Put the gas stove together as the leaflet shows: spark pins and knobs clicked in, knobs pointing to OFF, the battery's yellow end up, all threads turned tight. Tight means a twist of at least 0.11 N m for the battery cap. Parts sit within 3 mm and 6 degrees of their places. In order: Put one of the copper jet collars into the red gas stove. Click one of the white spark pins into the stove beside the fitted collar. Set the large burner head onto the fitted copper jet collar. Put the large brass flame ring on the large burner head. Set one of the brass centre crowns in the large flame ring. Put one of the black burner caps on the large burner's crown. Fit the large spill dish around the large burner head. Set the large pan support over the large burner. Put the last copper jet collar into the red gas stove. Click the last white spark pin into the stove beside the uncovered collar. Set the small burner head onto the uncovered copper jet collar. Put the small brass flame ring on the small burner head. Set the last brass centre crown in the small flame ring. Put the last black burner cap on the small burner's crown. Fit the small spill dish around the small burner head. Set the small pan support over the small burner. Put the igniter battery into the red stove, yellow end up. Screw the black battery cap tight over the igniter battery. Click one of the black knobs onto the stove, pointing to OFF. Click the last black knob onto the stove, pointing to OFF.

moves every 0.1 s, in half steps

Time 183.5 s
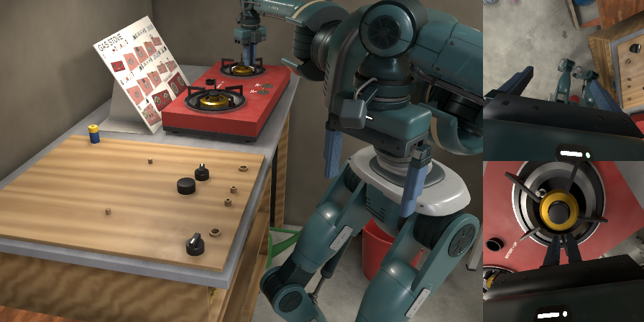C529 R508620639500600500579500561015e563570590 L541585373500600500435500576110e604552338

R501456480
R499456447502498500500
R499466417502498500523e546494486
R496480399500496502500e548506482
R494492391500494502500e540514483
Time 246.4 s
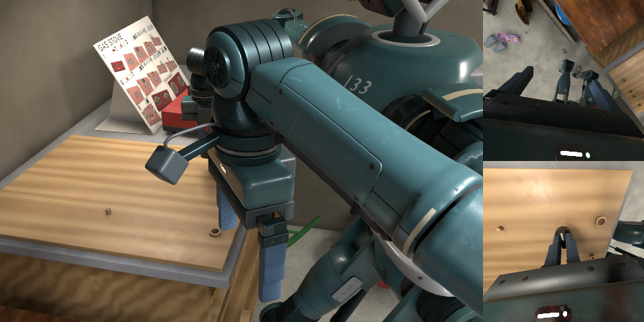C529 R479629499500600500600500503011e530568550 L501585341501600500463500593110e549552287

R534454598500474500500e608484517
R537456599500472500500e605494509
R537456601502468500500
R539458601502464500500
R539460599502464500500
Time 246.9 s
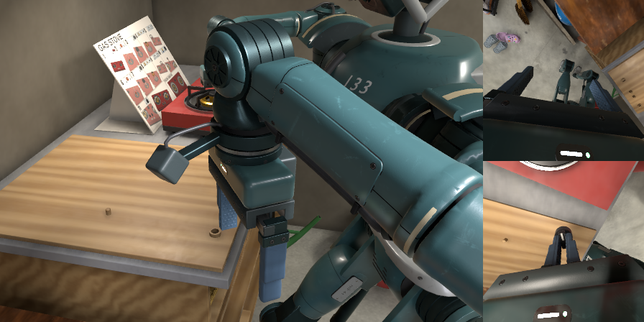C529 R488618523500600500596500528011e558566551 L501584341500600500463500593110e550552287

R539460601500462500500
R541462601500460500500e561506486
R541466603502460500500e550508486
R541474603502460500500e542504487
R544482604502460500500
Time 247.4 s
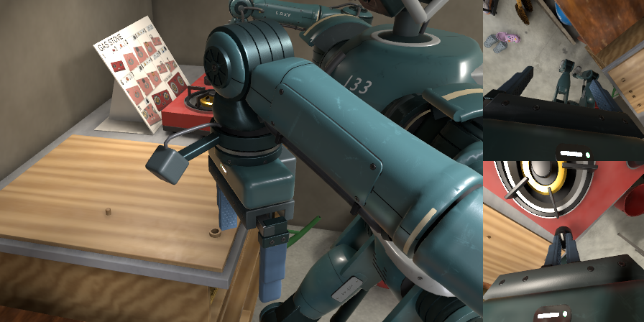C529 R501608552500600500578500562011e573566548 L501584341501600500463500593110e550552287

R546490604500460500500e534480486
R546494604500460500500
R544496606502462500500
R544502608502464500500
R546506606502464500500
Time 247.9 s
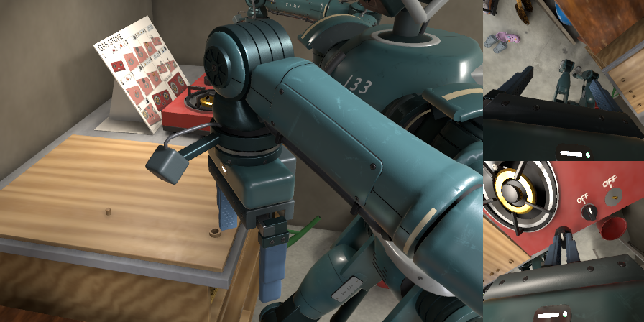C529 R513608580500600499553501585011e579563546 L501585341501600500463500593110e550552287

R546508606502466500500e490502504
R546510604502470500500e479508509
R543516600502474500500
R540524593502476500500
R529532566502482498500
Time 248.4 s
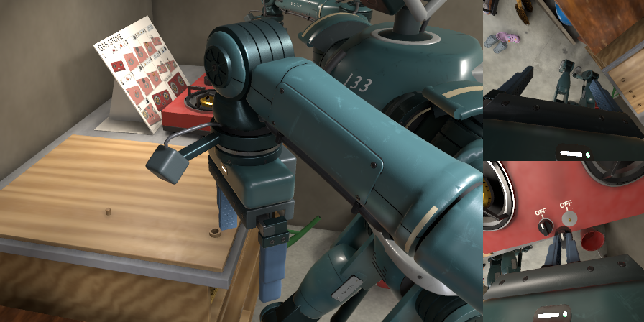C529 R524611604499600499533501595011e573563548 L501585341500600500463500593110e550551287

R514534534502490498500
R502522512502494500500
R499508504
R498502500
hold
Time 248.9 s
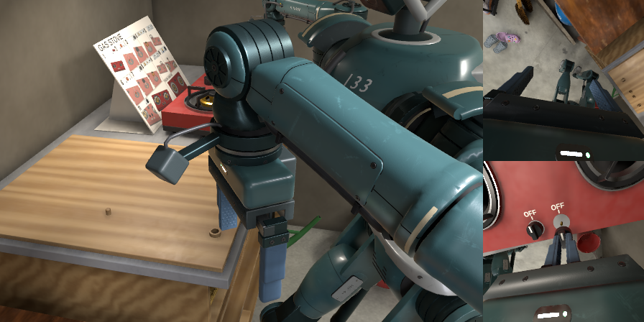C529 R526616609500600500527500596011e571564549 L501585341501600500463500593110e550551287

hold
hold
R490506502
R481514505
R481520505
R488522502
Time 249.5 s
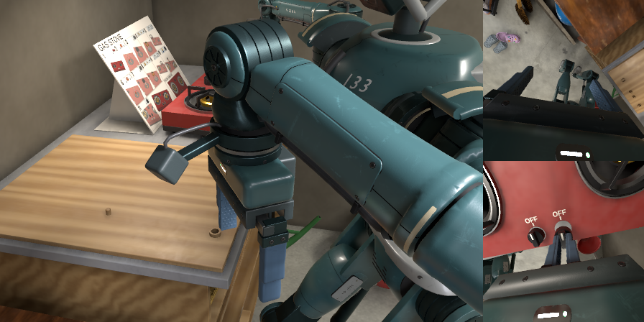C529 R523619609500600500527500596011e568565549 L501585341501600500463500593110e550551287

R496520501
R498516500
R498514500
R498514500e500512500
R500516500
